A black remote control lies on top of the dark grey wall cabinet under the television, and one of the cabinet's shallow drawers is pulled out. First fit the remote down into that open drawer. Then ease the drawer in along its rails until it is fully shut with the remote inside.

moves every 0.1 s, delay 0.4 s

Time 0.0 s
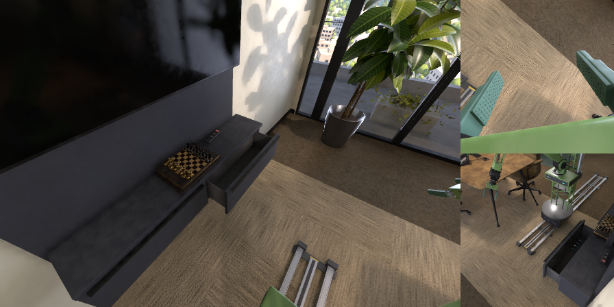C542 R735657369523574562588457518104e663516293

hold
B500500503
B500500511
B500500523
B500500535
B500500546
B500500555
B500500563
B500500569
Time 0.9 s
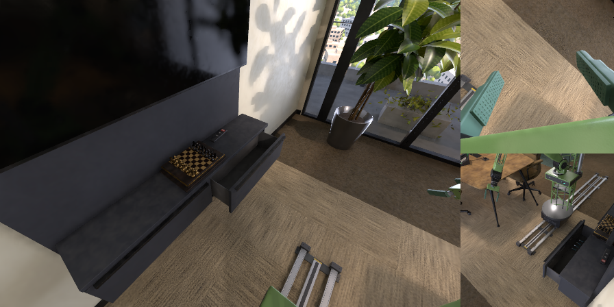C542 R735657369523574563588457518104e664516291

B500500574
B500500577
B500500579
B500500579
B500500577
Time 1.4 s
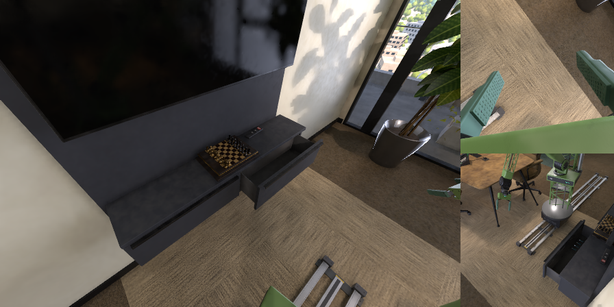C542 R735657369523575562588457518104e665516290

B500500573
B500500568
B500500561
B500500552
B500500542
